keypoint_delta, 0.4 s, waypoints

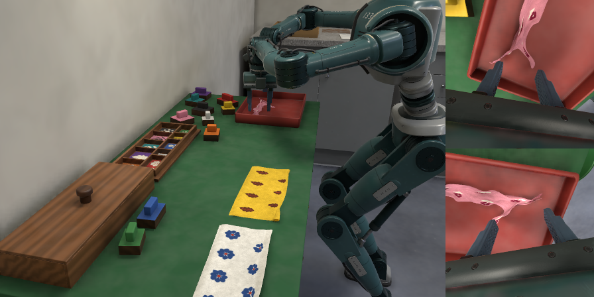R 174 439 1568, 0 100 -1, -11 1 99, 76. L 127 443 1387, 1 100 0, 100 -1 -2, 54. Base. Camera 490, 0 40 92, 100 0 0

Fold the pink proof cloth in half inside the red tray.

R502506493526501500475501502 L503504500499501504499501496
